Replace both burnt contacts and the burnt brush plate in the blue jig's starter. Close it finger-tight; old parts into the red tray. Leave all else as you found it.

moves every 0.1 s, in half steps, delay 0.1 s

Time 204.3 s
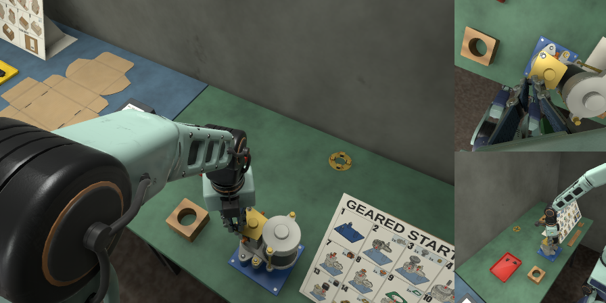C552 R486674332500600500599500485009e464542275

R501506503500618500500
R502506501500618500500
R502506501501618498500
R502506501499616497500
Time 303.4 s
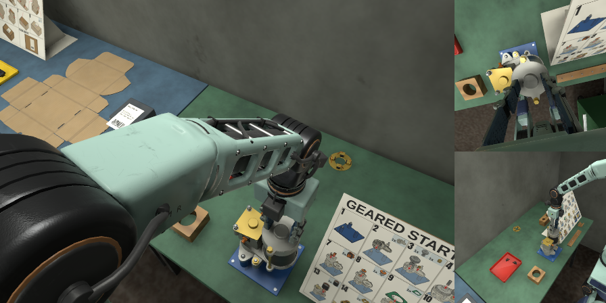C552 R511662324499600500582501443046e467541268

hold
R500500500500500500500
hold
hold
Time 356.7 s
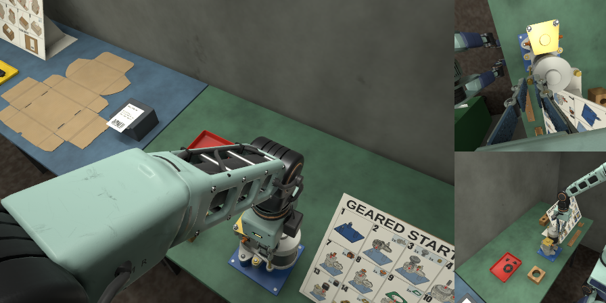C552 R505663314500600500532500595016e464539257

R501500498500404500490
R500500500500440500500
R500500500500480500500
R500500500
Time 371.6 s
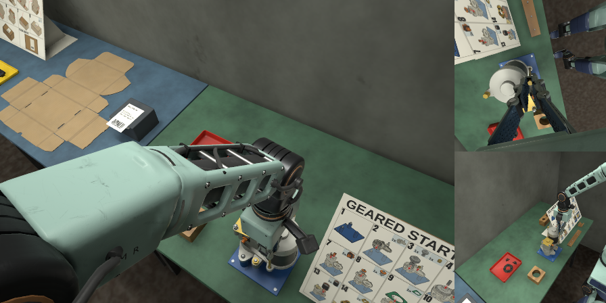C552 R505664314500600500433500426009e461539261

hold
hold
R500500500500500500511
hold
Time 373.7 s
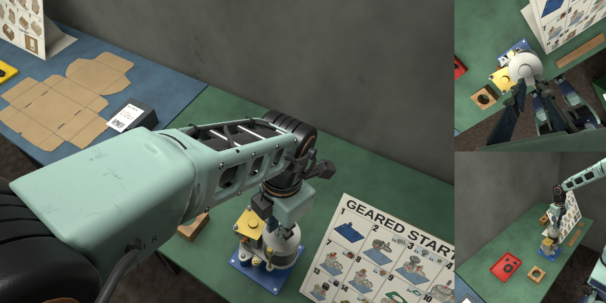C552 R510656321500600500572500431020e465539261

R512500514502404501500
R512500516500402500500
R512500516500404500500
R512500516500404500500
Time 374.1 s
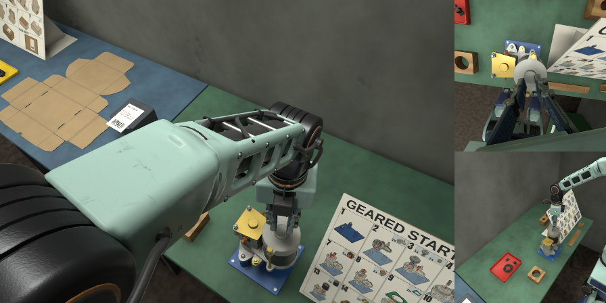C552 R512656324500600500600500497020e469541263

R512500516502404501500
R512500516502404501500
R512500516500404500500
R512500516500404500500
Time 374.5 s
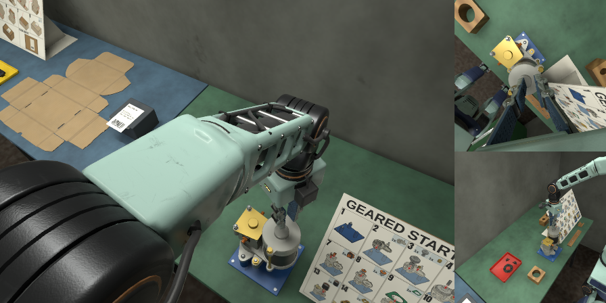C552 R514656327500600500582500557020e473542263

R511500518502402501500
R512500514502404501500e529510495
R512500514500406500500e531512495
R512500514500416500500e528512496
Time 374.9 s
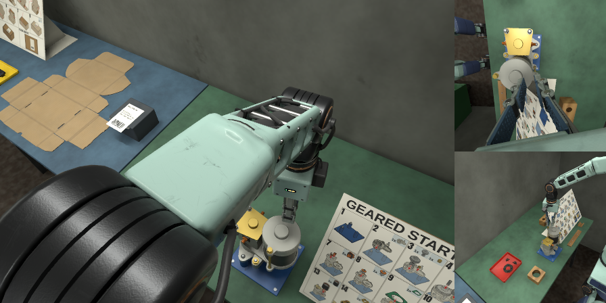C552 R517656331500600500515500599020e480545263

R508500513502430501500
R504506508502452501500
R503510505501476498500
R501508503
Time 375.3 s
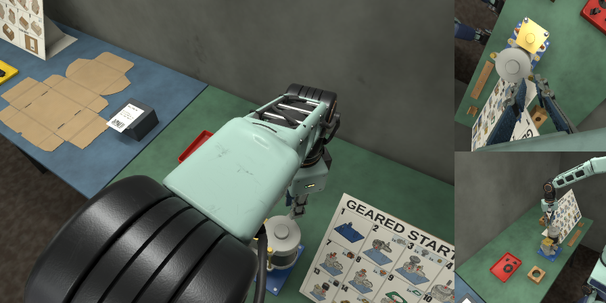C552 R519657333500600500477500597020e484546263

R499502502500498500500
R500500500
hold
R500502500
R498508499500506500500
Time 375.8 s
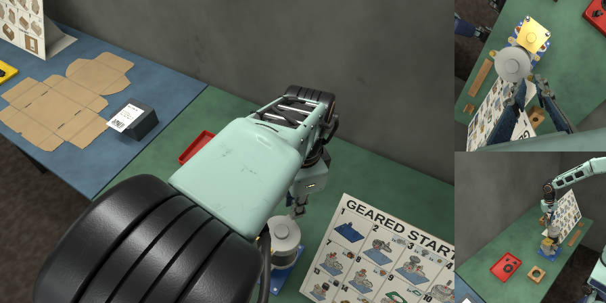C552 R519658333500600500476500597020e485546263

R498518499500510500500
R500522500500508500500
R501522498
hold
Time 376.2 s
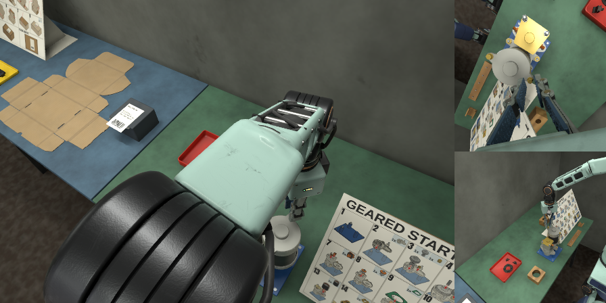C552 R518661333500600500481500598020e486547265

R500504500
hold
R500500500500500500486
R500500500
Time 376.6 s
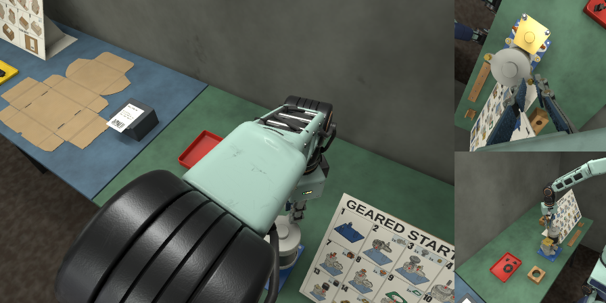C552 R518662333500600500481500598019e486548265

hold
hold
hold
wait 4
R500500500500506500500
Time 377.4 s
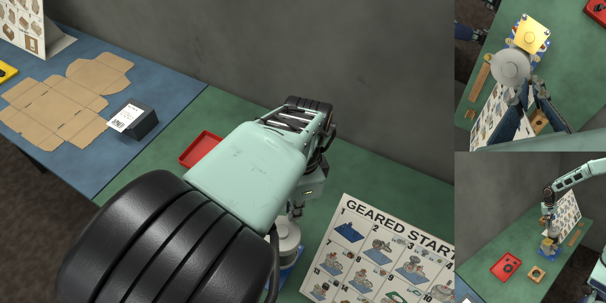C552 R518662333500600500481500598009e486548265

R500502500500534500500
R500502500500566500500
R500502500500594500500
R500502500500610500500
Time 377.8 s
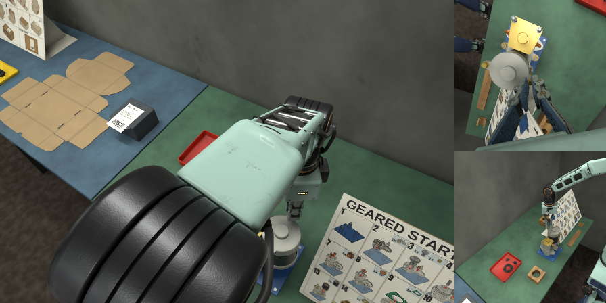C552 R518662333500600500515500599009e484547266

R500502500498618499500
R500502500498618499500
R500502500498618499500
R500502500498620499500
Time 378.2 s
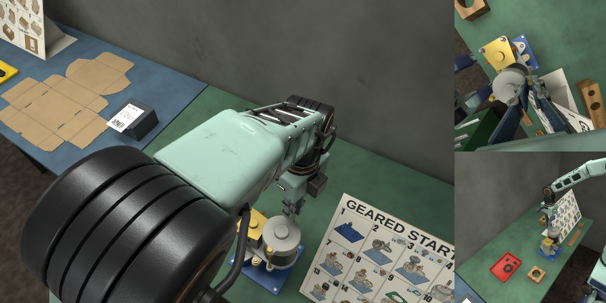C552 R519662333500600500586500551009e479546270

R500502500498620499500
R500502500500620500500
R500502500500620500500
R500502500498620499500
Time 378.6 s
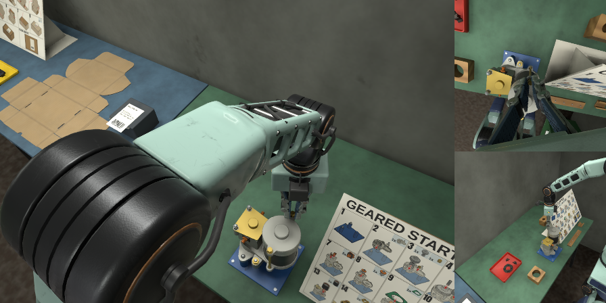C552 R519662333500600501594500465009e476545273

R500502500498620499500
R500502500498618499500
R500502500500618500500
R498502499498620499500
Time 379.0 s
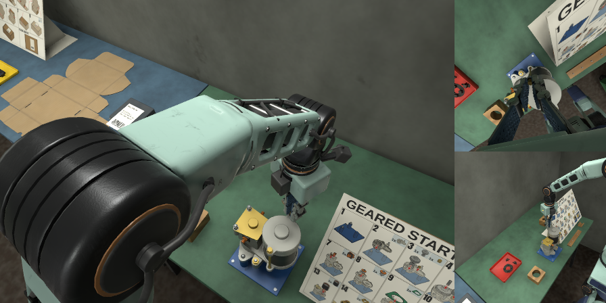C552 R519662333500600500531500405009e473545275

R498502499498620499500
R500502500498618499500
R500502500500620500500
R500502500500618500500e492500506
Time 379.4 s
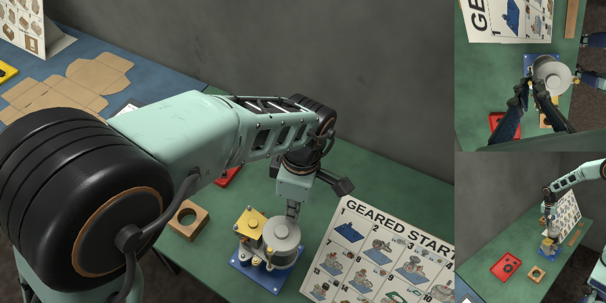C552 R519662333500600500444500417009e469545278

R500502500498618499500
R500502500498616499500
R500502500498602499500
R500502500498584499500
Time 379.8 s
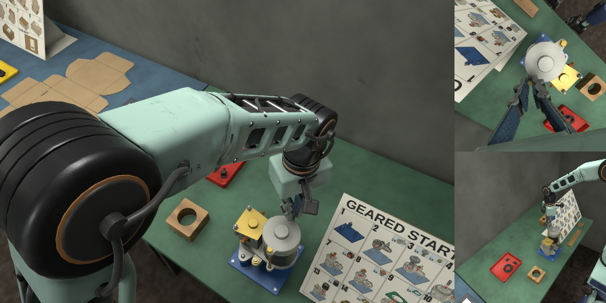C552 R519662333500600501401500488009e467545280

R500502500498548499500
hold
hold
hold
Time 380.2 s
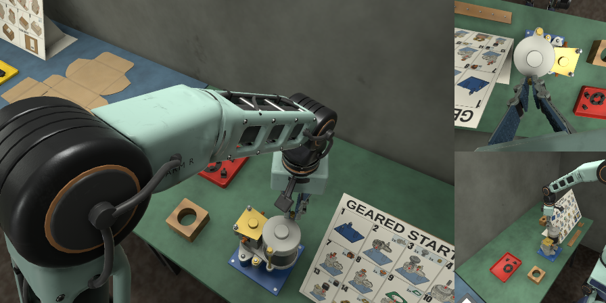C552 R519662333500600500402500518009e466546281

R500502500500500500510
R500502500500500500507
hold
hold
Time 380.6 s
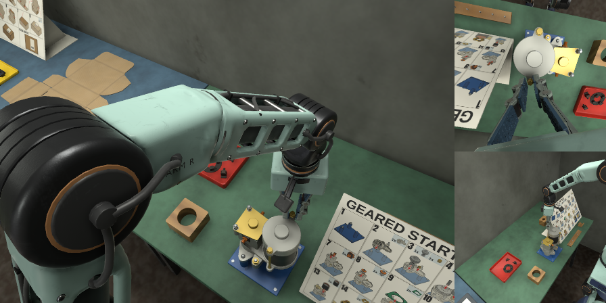C552 R519663333500600500402500518016e466546281

R500500500500478500500
R500498500500438500500
R500498500502404501500
R500500500502390501500
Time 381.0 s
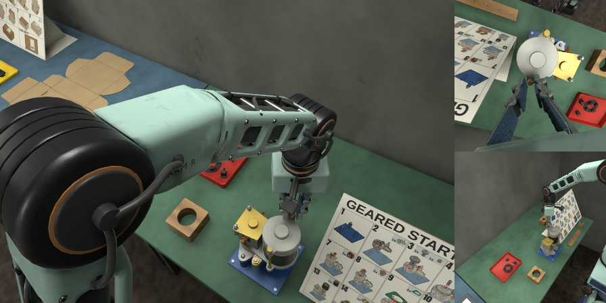C552 R518663333500600500400500497016e467545280

R500500500502382501500
R500500500500380500500
R500500500500382500500
R500500500502382501500
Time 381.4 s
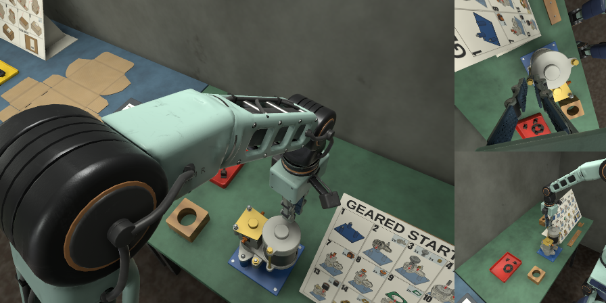C552 R518663333500600500437500422016e470545278

R500500500502380501500
R500500500500380500500
R499500502499382502500
R499500502499382502500
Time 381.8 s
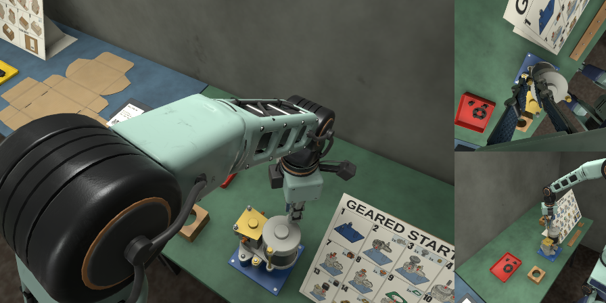C552 R518663333500600500522500402016e472545275

R502500501502380501500
R501500498502382501500
R500500500500380500500e520502483
R500500500500380500500
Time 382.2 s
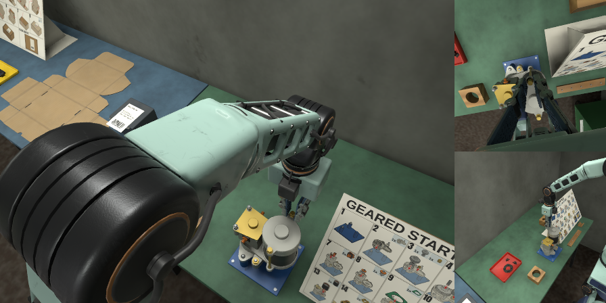C552 R519663333500600500594500467016e477545272

R500500500500382500500
R498500499499382502500
R500500500499382502500
R502500501502382501500
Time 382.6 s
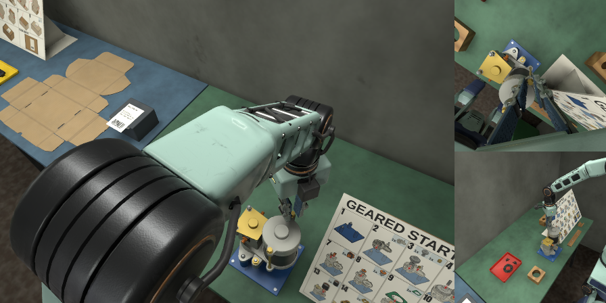C552 R518663333500600500585500553016e481546269

R500500500502380501500
R500500500502382501500
R500500500500386500500
R500500500500394500500
